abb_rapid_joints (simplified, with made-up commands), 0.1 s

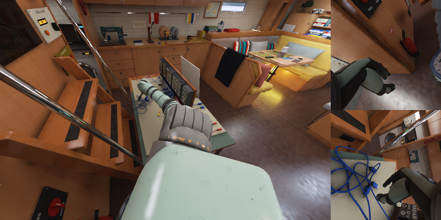R joints 15 51 18 54 35 -61 12, 391 -753 918, -21 -36 -91, 86 -50 0, 13, tips 13 21 105, 13 57 105, 6 37 62. L joints -26 32 -26 73 15 2 10, 135 340 609, 0 -1 -100, -99 17 0, 22, tips 12 -22 104, 18 -57 105, 4 -57 105. Torso joints 352. Base. Head -73 44. Camera 31 -80 1486, 19 -69 -70, -96 -29 3
T_ROB_R: MoveAbsJ [15.2,51.3,18.2,54.3,35.4,-61.0,12.3], v10, fine, tool0;
T_ROB_R: g_MoveTo 12.8;
T_ROB_R: Set_thumb [12.7,21.5,104.6];
T_ROB_R: Set_index [12.8,57.1,105.1];
T_ROB_R: Set_middle [5.7,36.7,61.7];
T_ROB_L: MoveAbsJ [-26.1,31.9,-26.1,72.6,15.0,2.5,9.7], v10, fine, tool0;
T_ROB_L: g_MoveTo 22.4;
T_ROB_L: Set_thumb [12.3,-21.8,104.2];
T_ROB_L: Set_index [17.7,-56.8,105.1];
T_ROB_L: Set_middle [3.5,-56.9,105.5];
Set_torso [351.6];
Set_base [0.0,0.0,0.0];
Set_head [-73.1,44.2];

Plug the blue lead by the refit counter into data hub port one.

T_ROB_R: MoveAbsJ [15.0,51.3,18.3,54.7,35.4,-61.3,12.5], v20, fine, tool0;
T_ROB_R: Set_thumb [12.5,20.9,104.6];
T_ROB_R: Set_index [12.5,57.3,105.6];
T_ROB_R: Set_middle [5.6,36.7,61.9];
T_ROB_L: g_MoveTo 22.9;
T_ROB_L: Set_thumb [12.4,-21.7,104.2];
T_ROB_L: Set_index [17.7,-57.6,105.3];
Set_base [0.1,0.0,0.0];
Set_head [-73.1,44.1];
